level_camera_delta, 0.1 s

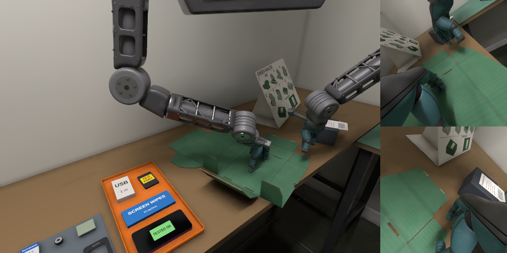R 418 477 683, -10 97 -21, 45 23 86, 28, tips 16 17 107, 16 77 107, 6 44 74, -10 40 66. L 234 496 644, 1 100 1, -67 1 -74, 87, tips 15 4 125, 24 -97 125, 6 -98 125, -10 -40 66. Base. Camera 513, -2 46 89, 100 4 0

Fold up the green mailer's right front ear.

R508529497501501500501t500500500i499501500m500500501r500500500 L494512497496500504498t499498501i499499501m502501503r500500499 B500500500
